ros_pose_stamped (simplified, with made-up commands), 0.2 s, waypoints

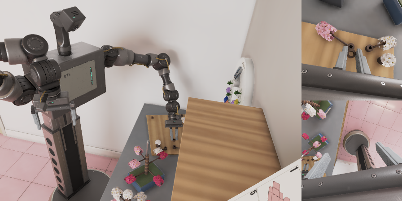R 363 -282 540, 0 0 -100, -60 -80 0, 110. L 497 401 65, 45 -50 -74, -74 -67 0, 20. Base. Camera 1014 -626 1086, -48 69 -54, 80 60 5
right_pose: {position: {x: 0.3626, y: -0.2825, z: 0.5402}, orientation: {x: 0.948, y: -0.319, z: 0.000, w: 0.000}}
right_gripper: {position: 0.1100}
left_pose: {position: {x: 0.4966, y: 0.4007, z: 0.0651}, orientation: {x: 0.853, y: -0.379, z: 0.329, w: 0.145}}
left_gripper: {position: 0.0203}
base: {forward: 0.0000, left: 0.0000, turn_left: 0.000}

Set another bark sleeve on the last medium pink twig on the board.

right_pose: {position: {x: 0.3624, y: -0.2825, z: 0.5402}, orientation: {x: 0.948, y: -0.319, z: 0.000, w: 0.000}}
left_pose: {position: {x: 0.5010, y: 0.3955, z: 0.0625}, orientation: {x: 0.853, y: -0.379, z: 0.329, w: 0.145}}
left_gripper: {position: 0.0165}
base: {forward: 0.0002, left: 0.0000, turn_left: 0.000}
